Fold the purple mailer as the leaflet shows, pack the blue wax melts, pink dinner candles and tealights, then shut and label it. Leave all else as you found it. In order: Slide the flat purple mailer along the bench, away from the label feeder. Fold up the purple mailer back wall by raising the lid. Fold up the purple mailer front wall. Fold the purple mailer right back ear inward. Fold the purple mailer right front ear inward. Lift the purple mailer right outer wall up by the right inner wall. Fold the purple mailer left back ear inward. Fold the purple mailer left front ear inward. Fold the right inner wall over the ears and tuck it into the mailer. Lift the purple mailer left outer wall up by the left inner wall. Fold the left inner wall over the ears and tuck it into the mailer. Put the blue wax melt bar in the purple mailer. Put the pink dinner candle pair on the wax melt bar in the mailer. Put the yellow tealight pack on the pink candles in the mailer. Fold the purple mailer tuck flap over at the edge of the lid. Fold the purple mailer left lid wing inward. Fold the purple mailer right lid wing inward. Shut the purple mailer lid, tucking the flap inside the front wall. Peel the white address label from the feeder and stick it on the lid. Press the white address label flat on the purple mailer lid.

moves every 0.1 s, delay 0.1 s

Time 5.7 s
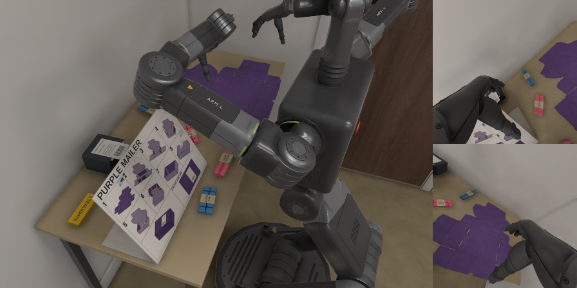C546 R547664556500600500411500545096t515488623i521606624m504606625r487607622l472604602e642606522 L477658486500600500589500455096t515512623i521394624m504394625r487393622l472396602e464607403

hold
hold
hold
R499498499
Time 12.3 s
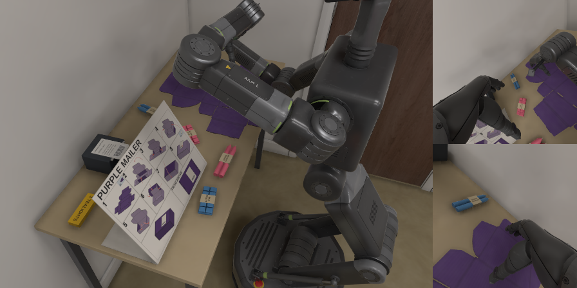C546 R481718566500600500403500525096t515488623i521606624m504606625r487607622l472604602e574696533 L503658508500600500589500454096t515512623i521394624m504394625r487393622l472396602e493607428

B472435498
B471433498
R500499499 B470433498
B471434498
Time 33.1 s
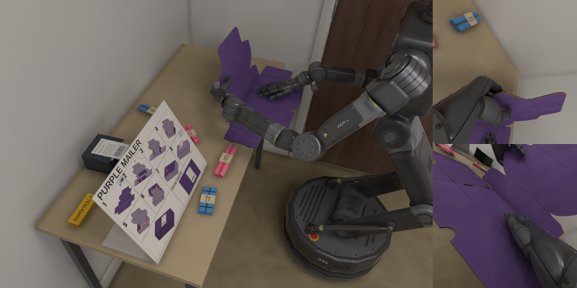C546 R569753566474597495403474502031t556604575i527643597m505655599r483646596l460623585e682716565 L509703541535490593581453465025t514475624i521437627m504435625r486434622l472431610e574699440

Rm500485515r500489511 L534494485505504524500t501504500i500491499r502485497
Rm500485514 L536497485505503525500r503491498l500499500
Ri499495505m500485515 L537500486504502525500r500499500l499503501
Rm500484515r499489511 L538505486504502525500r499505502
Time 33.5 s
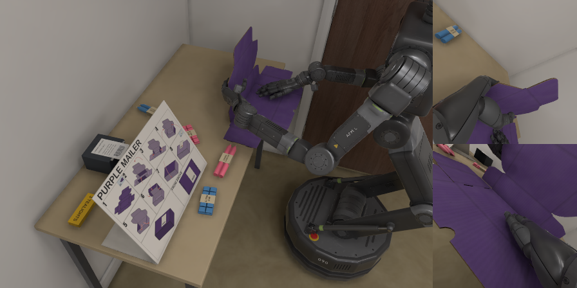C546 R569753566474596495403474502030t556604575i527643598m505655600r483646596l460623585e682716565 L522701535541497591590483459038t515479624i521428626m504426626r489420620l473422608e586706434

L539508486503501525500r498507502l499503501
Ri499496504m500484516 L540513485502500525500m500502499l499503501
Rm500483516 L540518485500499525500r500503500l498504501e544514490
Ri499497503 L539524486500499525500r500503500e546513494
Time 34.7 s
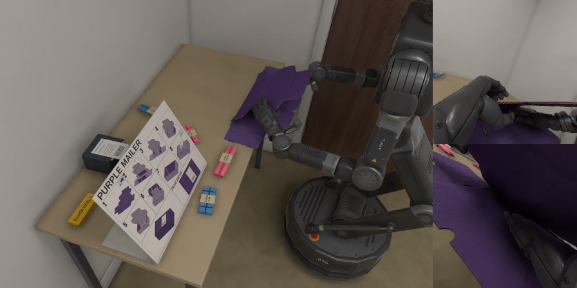C546 R569753566474596495403474502029t556604575i527642598m504654601r482645597l460623585e682716565 L553720523529522593578550464037t515479624i521428626m504427625r488425622l473421609e622716432

Lt499499501l498508499
hold
Ri499499501 L493494504499500492500t499505501i500494500m500495501r500497499l498503500
Rm500481517 L481476509499501479500t500513500i500489500m500489501r500494500l498496501
L465462515499501467500t500520499i500484500m500484501r500483499l498487500
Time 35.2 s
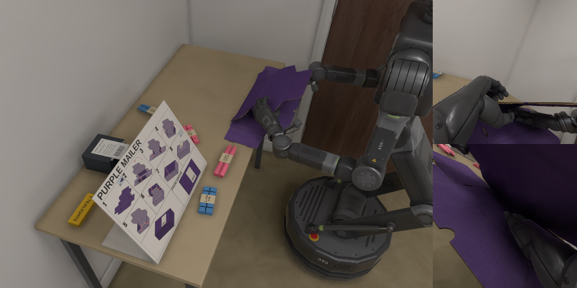C546 R569753566474596495403474502030t556604575i527643598m504654601r482645597l460623585e682716565 L552719524530521593581547464042t514481625i521425626m504425625r488424622l473422609e619716430

L451459520500502461500i500487500m500487500r500485500l497487499
L444467522500501461500t500508499l500491498
Rm500480517 L440477523499500461500t500501500r500497500
Ri499500501 L441487521497499462500l502497498
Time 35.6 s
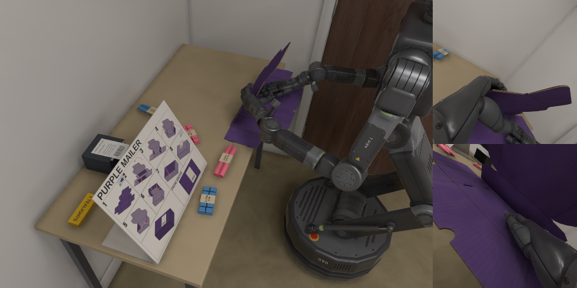C546 R569753566474596495403474502029t556604575i526642598m504654601r482645598l460623585e682716565 L535704531538504592592505461074t514498624i521410626m504410626r488409621l471408608e594709428

L442495519496498462500l502497498
Ri500500501 L447500507496497468500l501501501
Ri500501499 L455502487496497477500l500499501
Ri501500500 L462503466497498486500l500501501
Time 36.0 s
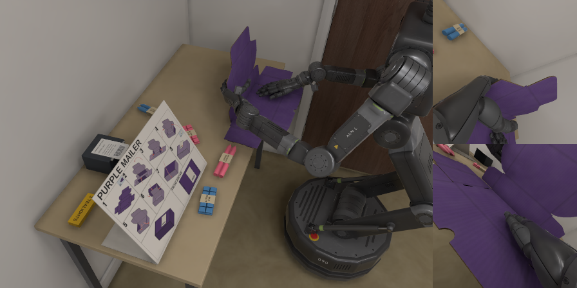C546 R569753566474596495404474502030t556604575i526643598m505654601r482645598l460623585e682716565 L514702536535491593585462464073t514498625i521410626m504409626r488409621l472406607e577700432

L467502453498499492500l500501501
Ri501501498 L476502454497503499500
L489501464495508509500
L502500476492514518500
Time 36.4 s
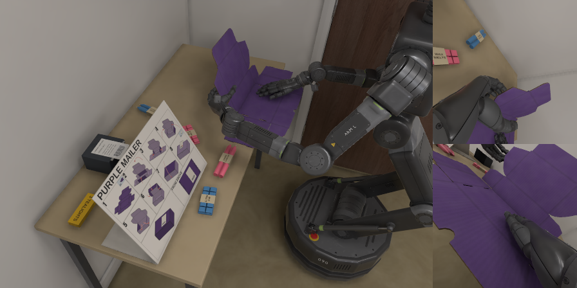C546 R569753566474596495404474502030t556604575i527643598m505654601r482645598l460623585e682716565 L503703519536492593582454465073t514498625i521410626m504409626r488409621l473407608e574695427

Ri500501499 L512500486490518525500e490488491
Rm499480517r500490510 L517499490489521529500
Ri500501498 L520500492488522530500
Ri500502496m499480518 L521499493488522530500
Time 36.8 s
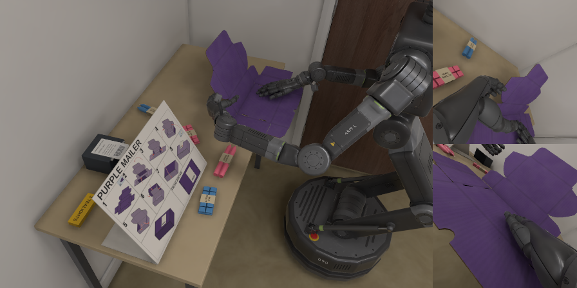C546 R569753566474596495404474502030t556604575i527644597m504654601r482645598l460623585e682716565 L508704512555518582583476450073t514498625i521410626m504409626r488409621l472407608e570691424

L521500494488522529500
Ri500500499r500490509 L522502499489522529500
Ri500500499 L523505506488523528500
L525508515488523528500
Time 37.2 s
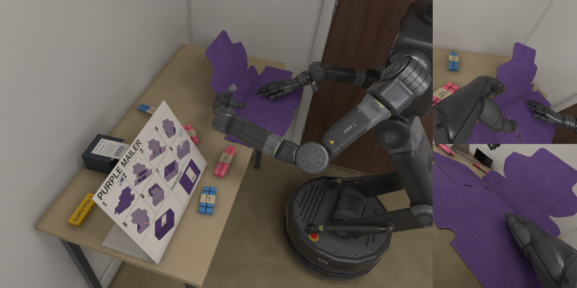C546 R569753566474596495404474502030t556604575i526643598m504654602r482645598l460623585e682716565 L517706509562551560571497429073t514498625i521410626m504409626r488409621l472407608e568687422

Ri501501497 L525510523488524528500
Ri501501497r500490510 L526513529488524527500
Ri501501497 L527514533488524527500
Ri501501496 L527516535488524527500
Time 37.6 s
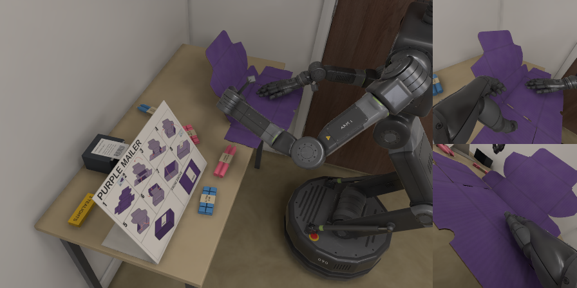C546 R569753566474596495404474502029t556604575i527643598m504654602r482644598l460623585e682716565 L526711516552580531545505411073t514498625i521410626m504409626r488409621l472407608e564686427

Rm500479518r500490509 L526518537489525526500
Ri500501496 L523522540490525525500
Ri499500500 L519527546493526524500
Ri499499503r500490510 L514533551496526524500
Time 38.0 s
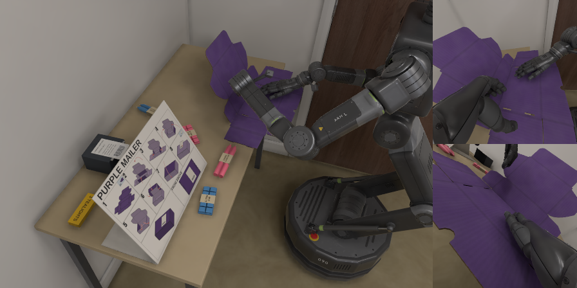C546 R569753566474596495404474502030t556604575i527644594m505654602r482644598l460623585e682716565 L535719529527596505512502401073t514498625i521410626m504409626r488409621l472407608e561686440

Rr500489510 L510537556498527523500
Ri500500501m499479518 L507533549499523518500
Rr500490510 L504520530500513510500
Rr500489511
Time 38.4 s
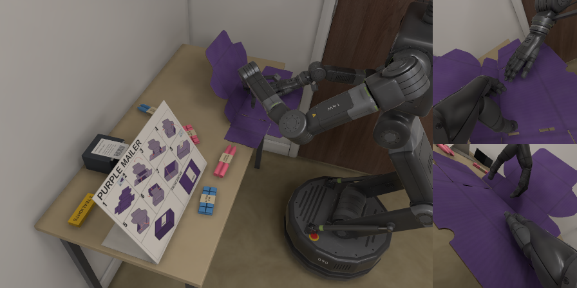C546 R569753566474596495404474502030t556604575i527643597m505654602r483644598l460623585e682716565 L538732548501600497480498402073t514498625i521410626m504409626r488409621l472407608e562686457

L499501501501500501500
Rr499490510
Rm499479518r499491510
hold
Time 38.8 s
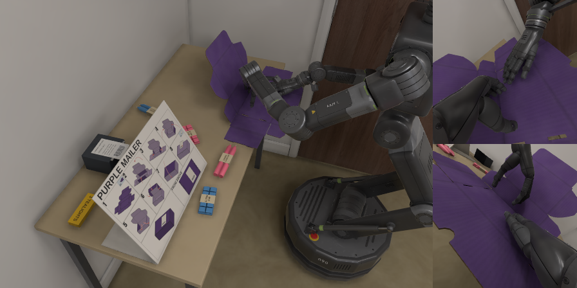C546 R569753566474596495404474502030t556604575i527644597m504654602r482644598l460623585e682716565 L538733549499600498478498402073t514498625i521410626m504409626r488409621l472407608e562686457

hold
Rm499478518r500488511
Rr500487512
Rr500488511 L499501501
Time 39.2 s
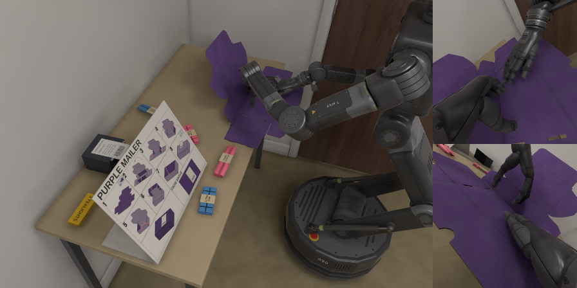C546 R569753566474596495404474502030t556604575i527644597m505653602r482644598l460623585e682716565 L538733549499600498478498402073t514498625i521410626m504409626r488409621l472407608e562687457

Rr499492508
hold
Rr499492507
Rm499479517r499492507 L499501500
L499512501
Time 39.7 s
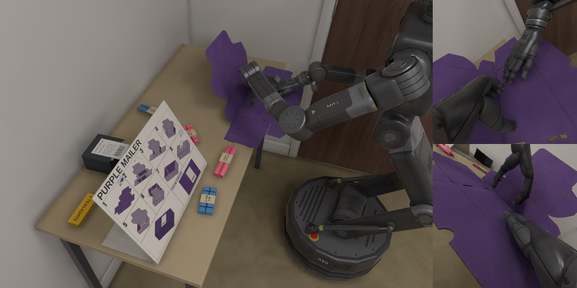C546 R569753566474596495404474502030t556604575i527644597m505653602r482644598l460623585e682716565 L538733549499600498478498402073t514498625i521410626m504409626r488409621l472407608e562687457

L499524502
Rm499478519r500491509 L500530502
R507514499 L500526501
R510500498 L500520499
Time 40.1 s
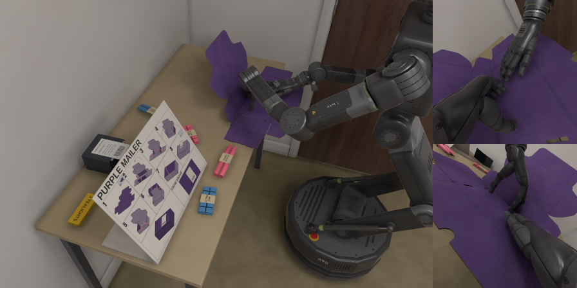C546 R569753566474596495403474502030t556604575i527644597m504654601r482645597l460623585e682716565 L537739550499600500478500402072t514498625i521411626m505411625r488409621l472407608e564689459

R516484496499499491500m499478519
R532482490500498495500 Lt501499500i499497499m499496500
R548490484500497499500m501482514r500499501
R561499478501497502500m501494504r500506494 Lt501497500i499495499m499495500
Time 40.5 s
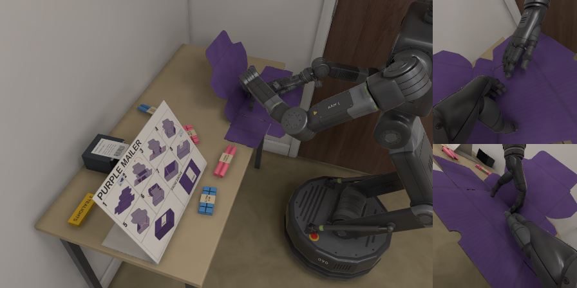C546 R577747563477597495403477501022t556604575i527644597m503638616r482636606l460623585e691715565 L537739550499600501478501402072t515499624i522412625m505412625r488409621l472407608e564689459

R566501476502496504500m501495502r500508493 Li499495500m499494501
R567502475502496505500m501503498r500507494 Li499494500m499494501
R565502476502496505500m501506496r500503497e573467486 Lt501496501i499494501m499493502
R561504478502496505500m501514489r500501499e566464487
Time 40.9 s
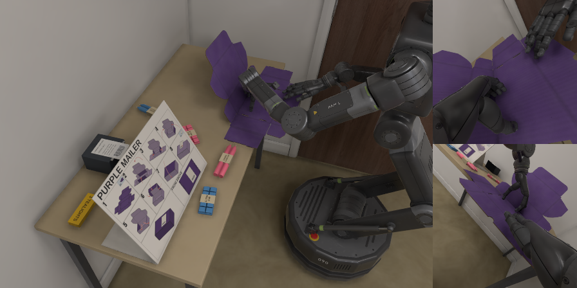C546 R601747555471596496404471496021t556604575i527644597m504636617r482645598l460623585e718707560 L537739550499600501478500402072t515498624i521411625m504411624r488409621l472407608e564689459

R554509481502497504500m500514488r500502497e556463489 Lm499493502
R536522488501498503500m500512489r500502498e534475495 Li498494500
R516534495m500506493r500502498e511491499 Lt501497500i498493499m499493501
R499540501e493505503
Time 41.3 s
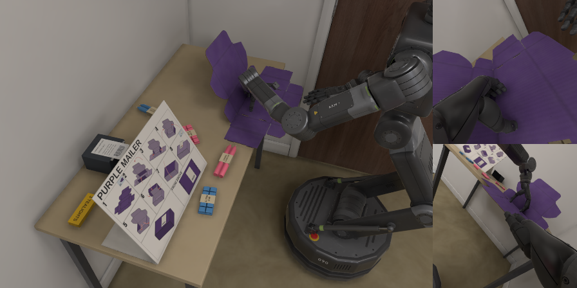C546 R619752548465594498407465492029t556604575i527644597m504652604r482645598l460623585e732697558 L537739550499600501478501402072t515497624i521411626m504410625r488409621l472407608e565688459

R489535505r500502498e485512506 Lm499493501
R478521509e479515508 Lt501495501
R469507512500499499500e475516511 Li500499500m498491502
R469490509500497499500r500499500 Lt501494501i501500500m498490502
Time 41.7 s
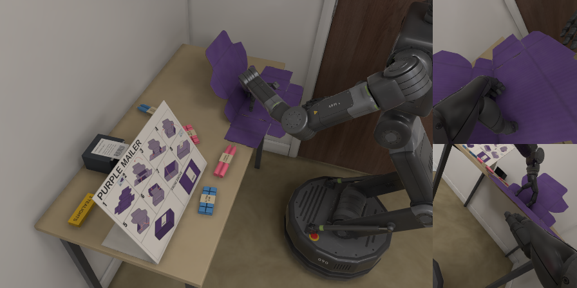C546 R615764550466594497407465492029t556604575i527644597m504653602r482647596l460623585e725703561 L537740550499600501478500402076t515499624i520405625m504411624r488409621l472407608e564689459

R477479503500495498500r500499501 Lt501494501i501501500
R487471499500492497500r500499501 Lt500493501i501502501m498489503
R491466500500490496500 Li501503501
R491464506501489495500m500499502 Li501504501
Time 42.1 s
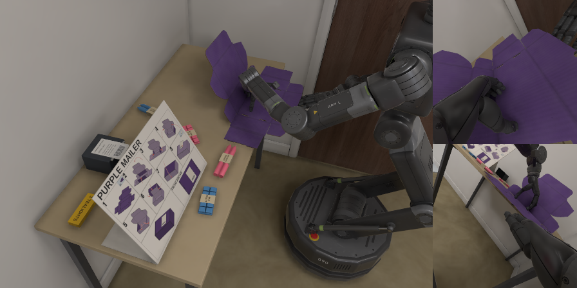C546 R608756551469595495406468484029t556604575i527644597m504653602r482644599l460623585e719704570 L537739550498600500478500402076t515499624i520405625m505411624r488409621l472407608e564688459

R489464510502489494500m500501500 Lt500495500i501502500m499496501
R485465513502491493500r501502498 Lt500491501i500504501m499499501
R481466513502494493500l500502498 L500519496t500485500i500507500m499501500
R475469513503497492500r500502497 Li500507501
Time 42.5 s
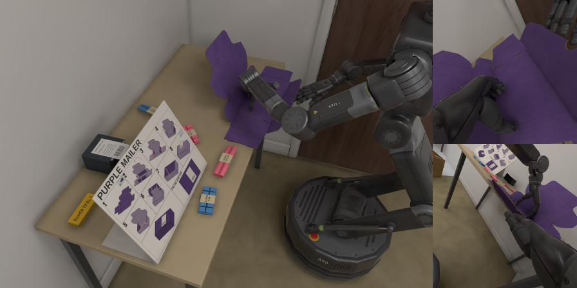C546 R605744554478597493407477473030t556604575i527644597m504654602r483643600l460621588e711702584 L537739550499600501478501402075t515500624i521407626m505412625r488409621l472407608e565689459

R470473512503500491500r500502497
R466478511504503489500 Lt500486501
R466482509504506486500r498505494l499502497 Lt500490501i500506501m500500501
R467489506504509484500r497507492l499502497 Lt500494500i500505500m500499501
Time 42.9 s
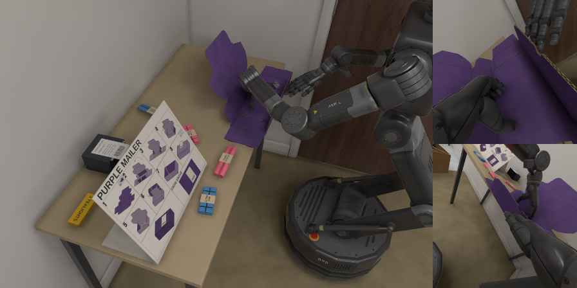C546 R596736559492600497404491472030t556604575i527644597m504654602r485640602l460623585e692706587 L537739550499600500478500402071t515496624i520407626m504412624r488409621l472407608e564688460

R469494503504511485500r496508491l500500499 Lt500497500i500503500m500498501
R478499501503509489500r495507492l500499500 Lt500498500
R488500501r495505494l500499501 Lt500499500m500497501
R496501501500502498500m499500499r498500500 Li500503500
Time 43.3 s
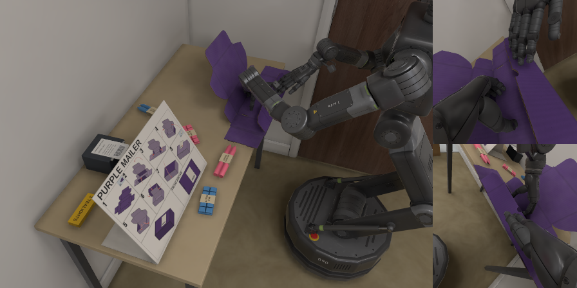C546 R587733560508600502402508483029t556604575i527644597m506653603r482648594l460623585e677708585 L537739551499600500478500402070t516495624i521407625m504413624r488409621l472407608e564688460

R499501501r501497504 Lt499500500
R506499501499498503500m498501498
R515496501499496507500m497501499
R522489500499501504500r501497503 Lt499500501
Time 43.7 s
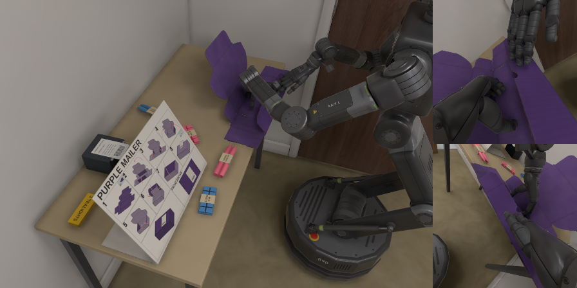C546 R589733560505600501402506482030t556604575i527644597m505653602r482647595l460623585e681708586 L537739551499600500478500402070t516495624i521407625m504413624r488409621l472407608e564688460

R523481499499508499500m500500501r500497503
R519476502499513495500e503503494
R515475508497515495500m501500500r499499502 Lt500501500m500496501
R507476521493517498500m500499500r499501500
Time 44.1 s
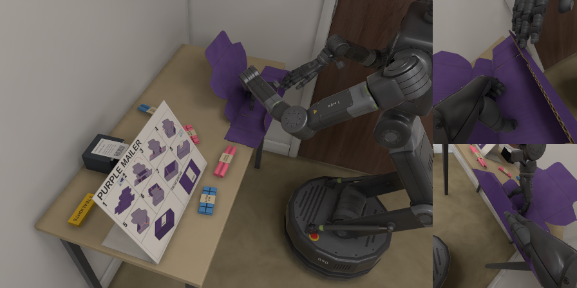C546 R597726560505600500401505491030t556604575i527644597m505653603r483644598l460623585e685708585 L537739551499600500479499402070t515495625i521408625m504413624r488409621l472407608e564688460

R500478533489517501500m500500499r500501499 Li500502501
R491483549483516502500
R486487559477515503500
R483489568473515504500
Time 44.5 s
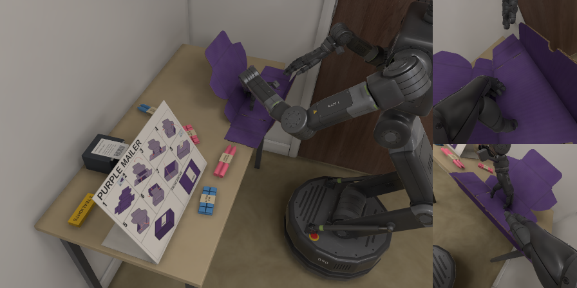C546 R597718573503598482401505511030t556604575i527644597m505653602r483644598l460623585e688706588 L537739551499600500478500402070t516495624i521407625m504413624r488409621l472407608e564688460

R483490567473514505500
R487493547481509504500
R492497522491504502500
R497500503498501500500e497502498
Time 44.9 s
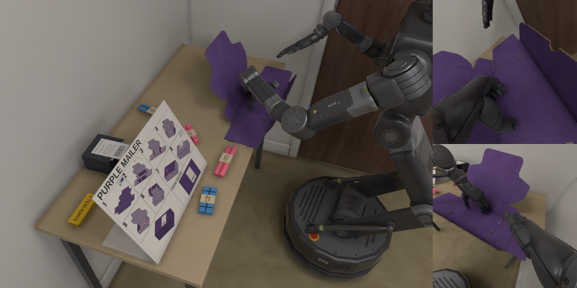C546 R592714593492588454403505525030t556604575i527644597m505653602r483645598l460623585e686704592 L537739551499600500478500402070t516495624i521408625m504413624r488409621l472407608e564688459

R498500499
hold
hold
R498501500
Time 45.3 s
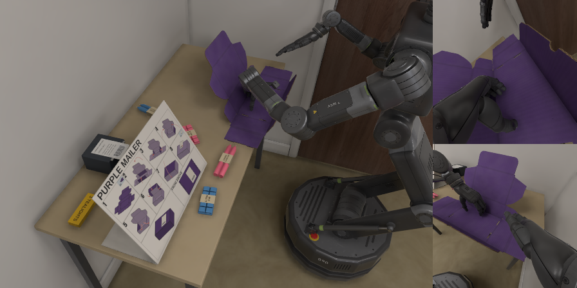C546 R592714593492588453403505525030t556604575i527644597m505653602r483645598l460623585e686704591 L537739551499600500478500402070t516495624i521408625m504413624r488409621l472407608e564689460

hold
R497502500
R496503501
R496503501
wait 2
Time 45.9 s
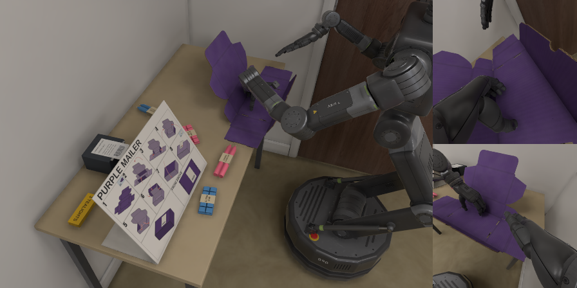C546 R591715593492588453403505525030t556604575i527644597m505653602r483645598l460623585e686704591 L537739551499600500478500402070t516495624i521408625m504413624r488409621l472407608e564689459

hold
Rt502499501i500499502m500500501
Rt517484510i498491510m500495506r500499502
Rt522456528i497482517m499482515r501490509l502498504
Rt503427543i496473521m499467520r503478517l505492510
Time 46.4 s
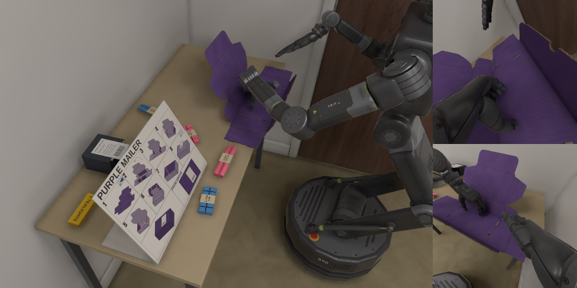C546 R591715593492588454403505525037t571589584i525635606m504647608r483643601l460623585e686704591 L537739551499600500478500402070t516495624i521408625m504413624r488409621l472407608e564689459

Rt462410542i496474517m499464516r504476517l509485515
Rt441423523m500474509r503479512l510485513
Rt456454506i499488505m500484503r502484507
Rt475478497r501487505l503495503
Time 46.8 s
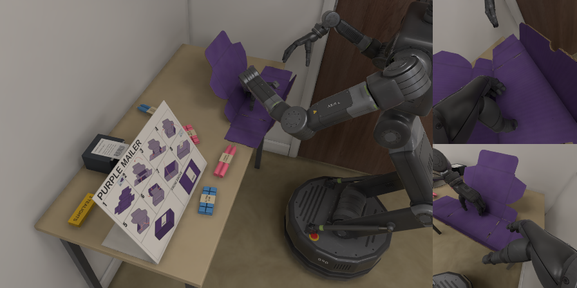C546 R591715593492588454403505525096t525495625i521609623m504610625r487614619l471606601e686704591 L537739551499600500478500402070t516495624i521408625m504413624r488409621l472407608e564689459

Rt492492498
Rt494497499
Rl501501500
R497500500e496503495
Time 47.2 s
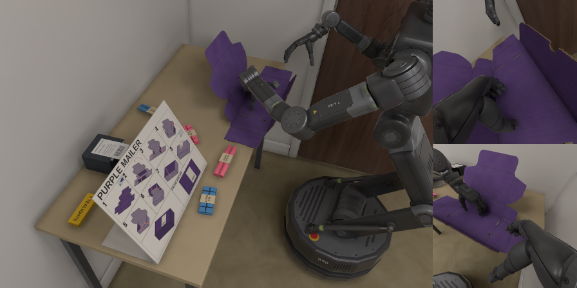C546 R591715593492588454403505525096t516488623i521606624m504607625r487607622l472604602e686704591 L537739551499600500478500402070t516495624i521408625m504413624r488409621l472407608e564689459

Re490509486
Re483514478
Re480516473
Re479514474
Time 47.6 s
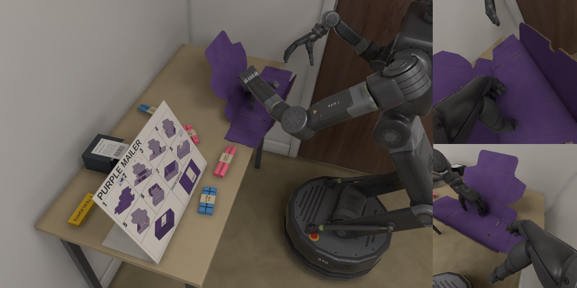C546 R591715593492588453403505525096t515488623i521606624m504606625r487607622l472605602e680709584 L537739551499600500478500402070t516495624i521408625m504413624r488409621l472407608e564688460

Re485509481
hold
hold
hold
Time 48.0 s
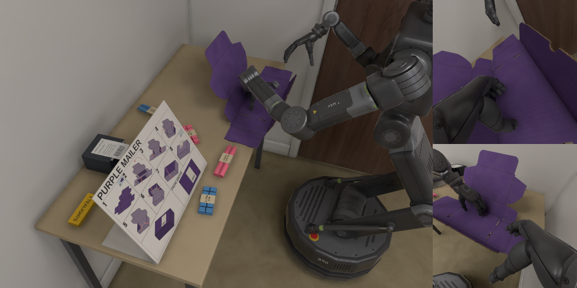C546 R591715593492588454403505525096t515488623i521606624m504606625r487607622l472605602e676711580 L537739551499600500478500402070t516495624i521408625m504413624r488409621l472407608e564688460

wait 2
R478507515498499500500t500507501i500492501m500496500r500497500l500498501
R457512530496499501500t500509501i500490501m500491500r500492500l500494503
R442516541494499502500i500491501m500488500r500488500l500492504
R440516542494499502500t500506500i500495500m500494500r500495500
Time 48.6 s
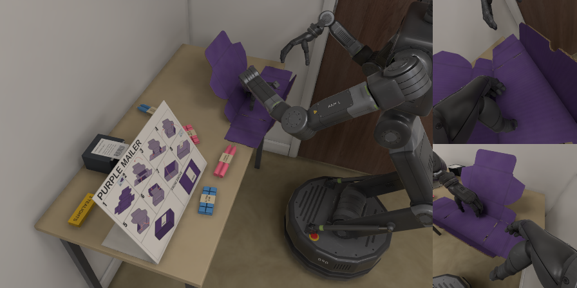C546 R582718600492587451403505524088t515495624i521597625m504600625r487601622l472601604e666707585 L537739551499600500479500402070t516495624i521407625m504413625r488409621l472407608e564688460

R441517541494499502500t500502500m500499500r500495500l500496502
R443517538495499502500t500508501i500495501m500499501
R449524526496499502500t500501500i500499500m500497500l501498501
R454531511
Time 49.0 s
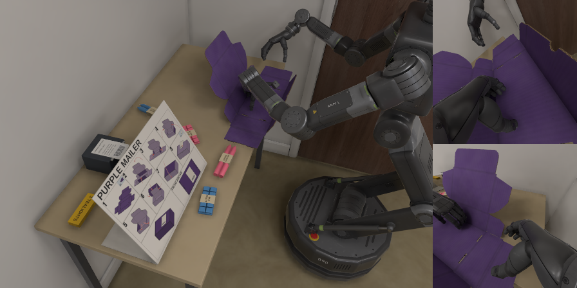C546 R561724614491582443402505521077t515501625i521592625m504596625r487594622l472596607e646695593 L537739551499600500478500402070t516495624i521408625m505413625r488409621l472407608e564688459

R466533487
R477526469i500501500
R496511464501500500500
R510496469500499501500l500501500
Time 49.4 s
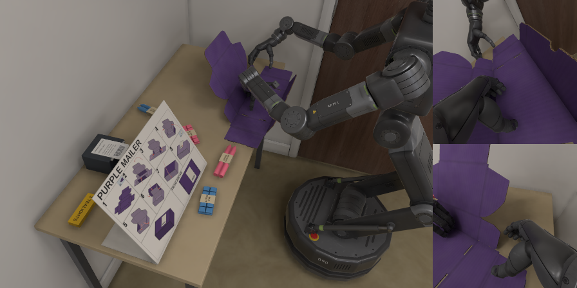C546 R550734609491581442402504521078t515500624i521593625m504593625r487594622l473594607e641695588 L537739551499600500478500402070t516495624i521408625m505413624r488409621l472407608e564688459

R521487477501497502500
R523486476501496502500e524521486
R518488471506495501500
R510491466510495500500
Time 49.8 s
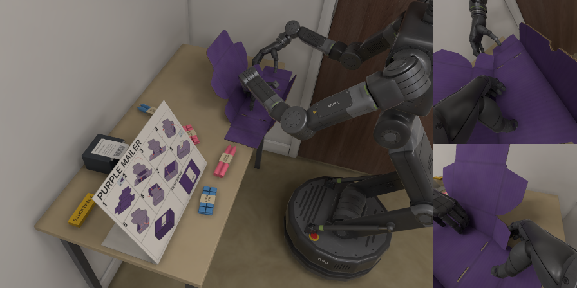C546 R557730600491582444402501518079t515500624i521595625m504593625r487594622l473594607e650704582 L537739551499600500478500402070t516495624i521408625m504413625r488409621l473407608e564689459

R499495462515498499500i500497501e515512489
R491499462516502498500e511508492
R484505465518506500500e511507494
R480510469519509504500e511506493
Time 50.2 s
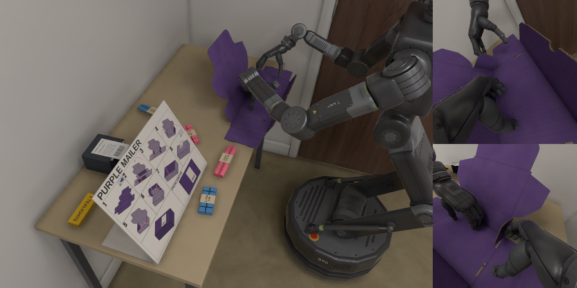C546 R557729587492592461402499517078t515500624i520593626m504593625r487594622l473594607e655707578 L537739551499600500478500402070t516495624i521408625m504413625r488409621l473407608e564689459

R476516474520511509500e511508489
R475519480519511512500i501500500e509509485
R481515487514507510500e506507487
R493507496506503505500i501501500
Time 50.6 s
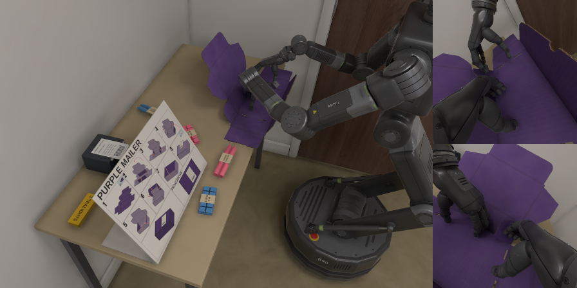C546 R549734578478597486406482529077t515500624i521592626m504593625r487594622l473594607e658710574 L537739551499600500478500402070t516495624i521407625m504413625r488409621l472407608e564689460

R515494505497498498500
R535486511491495493500i500502499
R545483521489491492500
R544487531490488494500
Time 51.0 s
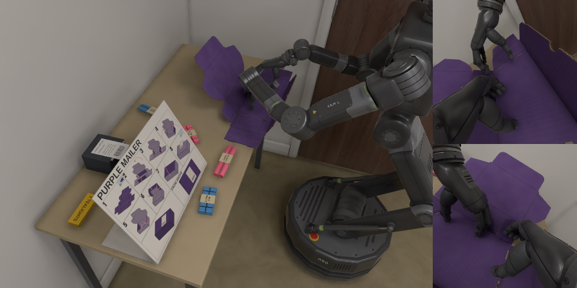C546 R556732579480597483405486527078t515500624i521593625m504593625r487594622l473594607e665709580 L537739551499600500478500402070t516495624i521407625m504412624r488409621l472407608e564688460

R541493542495485496500
R541497547499482497500
R544498547506479497500
R549498542510477497500
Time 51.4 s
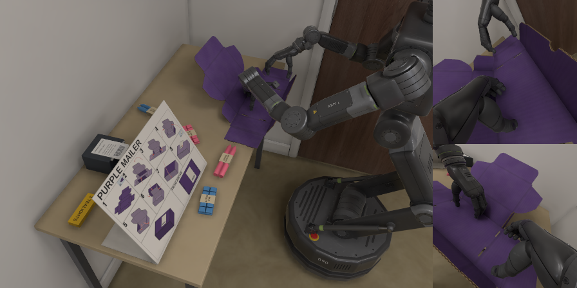C546 R573729594490596475401491508078t515500624i521593625m504593625r487594622l473594607e678701596 L537739551499600500478500402070t516495624i521407625m504412624r488409621l472407608e564688459

R554498528514477497500e541478524
R557499513514478497500
R555502494513480498500
R550504480512482498500
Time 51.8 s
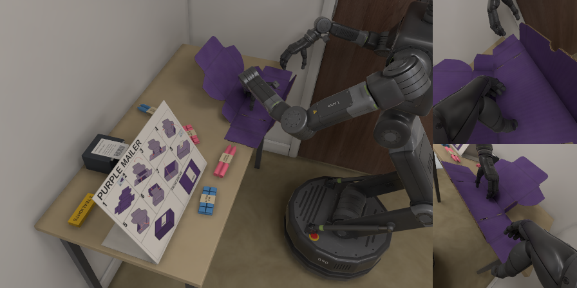C546 R594729604498599490403495478078t515500624i521593625m504593625r487594622l473594607e695693603 L537739551499600500478500402070t516495624i521408625m504413625r488409621l472407608e564689459

R528509467508487499500
R502512461505492499500
R480509469501498501500
R470501483499501503500
